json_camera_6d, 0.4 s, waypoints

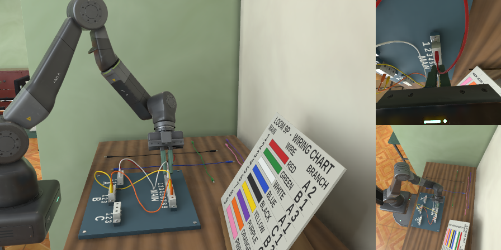R -62 141 1091, 9 94 -33, 99 -5 14, 7. Base. Camera 479, -1 -97 -25
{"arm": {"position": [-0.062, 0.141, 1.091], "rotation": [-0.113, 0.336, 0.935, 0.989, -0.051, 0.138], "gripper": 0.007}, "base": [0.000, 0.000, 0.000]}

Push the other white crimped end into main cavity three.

{"arm": {"position": [-0.062, 0.146, 1.092], "rotation": [-0.113, 0.333, 0.936, 0.989, -0.052, 0.138], "gripper": 0.000}, "base": [0.000, 0.000, 0.000]}
